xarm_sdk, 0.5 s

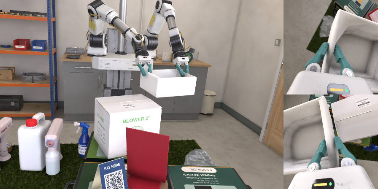R 570 59 456, 64 17 -75, 26 -97 0, 16. L 549 269 454, 56 16 -81, 26 -97 -1, 11. Camera 1711 -224 705, -93 22 -30, 20 98 8
right.set_servo_cartesian([569.5, 58.5, 456.3, -180.0, -41.6, 14.8])
right.set_gripper_position(189)
left.set_servo_cartesian([549.2, 269.0, 454.1, -179.4, -35.7, 14.7])
left.set_gripper_position(133)

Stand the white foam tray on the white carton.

right.set_servo_cartesian([632.8, -55.7, 476.0, -180.1, -41.5, 15.2])
right.set_gripper_position(123)
left.set_servo_cartesian([609.4, 156.0, 472.8, -179.4, -36.1, 15.2])
left.set_gripper_position(94)
